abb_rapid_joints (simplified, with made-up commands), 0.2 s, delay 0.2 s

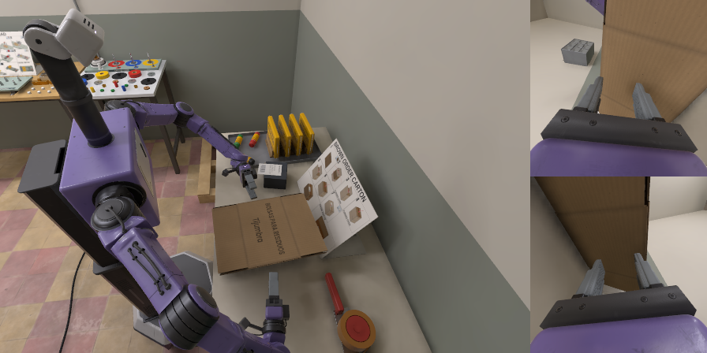R joints 94 68 16 72 76 -110 -27, 418 -408 121, 38 92 0, 0 0 100, 54. L joints 62 35 80 80 24 -54 -26, 484 -34 132, -3 -100 -1, 0 1 -100, 54. Torso joints 811. Base. Camera 263 -708 961, 26 64 -72, 93 -37 1
T_ROB_R: MoveAbsJ [94.5,68.4,16.5,72.5,76.5,-109.7,-26.6], v10, fine, tool0;
T_ROB_R: g_MoveTo 54.0;
T_ROB_L: MoveAbsJ [61.7,34.7,80.3,80.0,23.8,-54.4,-26.2], v10, fine, tool0;
T_ROB_L: g_MoveTo 54.0;
Set_torso [811.5];
Set_base [0.0,0.0,0.0];

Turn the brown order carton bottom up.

T_ROB_R: MoveAbsJ [96.7,68.4,15.2,75.4,74.9,-106.6,-28.9], v60, fine, tool0;
T_ROB_L: MoveAbsJ [60.9,33.6,80.8,80.8,23.9,-52.1,-28.0], v30, fine, tool0;
Set_base [0.1,0.0,0.0];
